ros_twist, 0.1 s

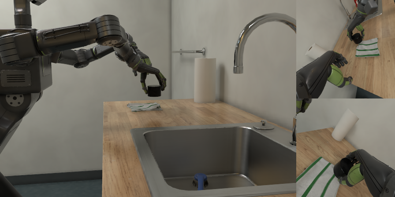R 562 77 1003, 18 4 -98, 97 15 19, 59, tips 15 12 124, 21 89 127, 4 84 126, -12 84 122, -28 85 109. L 526 303 1064, 5 -7 -100, -64 77 -8, 46, tips 15 -16 124, 21 -77 126, 4 -77 125, -12 -78 121, -28 -80 109. Camera 341 -1313 1174, 14 98 -15, 99 -14 -1

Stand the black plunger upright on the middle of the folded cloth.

right_twist: {linear: {x: -0.094, y: 0.073, z: -0.105}, angular: {x: 0.00, y: 0.00, z: 0.00}}
right_gripper: {position: 0.044}
right_thumb: {thumb_x: 0.000, thumb_y: 0.000, thumb_z: 0.000}
right_index: {index_x: 0.000, index_y: 0.000, index_z: 0.000}
right_middle: {middle_x: 0.000, middle_y: 0.000, middle_z: 0.000}
right_ring: {ring_x: 0.000, ring_y: 0.000, ring_z: 0.000}
right_little: {little_x: 0.000, little_y: 0.000, little_z: 0.000}
left_twist: {linear: {x: -0.003, y: 0.003, z: 0.001}, angular: {x: 0.00, y: 0.00, z: 0.00}}
left_gripper: {position: 0.046}
left_thumb: {thumb_x: 0.000, thumb_y: 0.000, thumb_z: 0.000}
left_index: {index_x: 0.000, index_y: 0.000, index_z: 0.000}
left_middle: {middle_x: 0.000, middle_y: 0.000, middle_z: 0.000}
left_ring: {ring_x: 0.000, ring_y: 0.000, ring_z: 0.000}
left_little: {little_x: 0.000, little_y: 0.000, little_z: 0.000}
